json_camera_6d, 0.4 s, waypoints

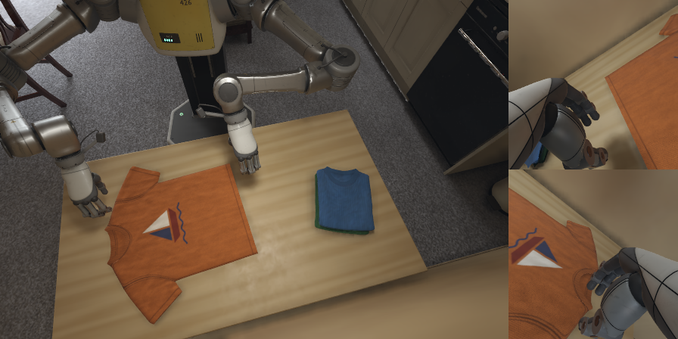R -447 91 807, 0 45 89, 26 86 -43, 43, tips 14 21 134, 25 81 136, 6 81 135, -11 81 131. L -39 -23 841, 0 45 89, -41 -82 41, 43, tips 14 -21 134, 25 -81 135, 6 -80 135, -11 -81 131. Base. Camera 871, 0 -45 -89
{"right": {"position": [-0.447, 0.091, 0.807], "rotation": [0.967, -0.229, 0.115, 0.257, 0.864, -0.433], "gripper": 0.043, "thumb": [0.014, 0.021, 0.134], "index": [0.025, 0.081, 0.136], "middle": [0.006, 0.081, 0.135], "ring": [-0.011, 0.081, 0.131]}, "left": {"position": [-0.039, -0.023, 0.841], "rotation": [-0.913, 0.366, -0.181, -0.408, -0.815, 0.410], "gripper": 0.043, "thumb": [0.014, -0.021, 0.134], "index": [0.025, -0.081, 0.135], "middle": [0.006, -0.080, 0.135], "ring": [-0.011, -0.081, 0.131]}, "base": [0.000, 0.000, 0.000]}

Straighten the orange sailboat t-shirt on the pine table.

{"right": {"position": [-0.450, 0.113, 0.824], "rotation": [0.953, -0.271, 0.140, 0.304, 0.850, -0.430], "gripper": 0.043, "thumb": [0.013, 0.021, 0.134], "index": [0.025, 0.081, 0.136], "middle": [0.006, 0.081, 0.136], "ring": [-0.011, 0.081, 0.131]}, "left": {"position": [-0.094, 0.011, 0.876], "rotation": [-0.950, 0.277, -0.142, -0.311, -0.848, 0.430], "gripper": 0.043, "thumb": [0.014, -0.021, 0.134], "index": [0.025, -0.081, 0.135], "middle": [0.006, -0.080, 0.135], "ring": [-0.011, -0.082, 0.131]}, "base": [0.000, 0.000, 0.000]}
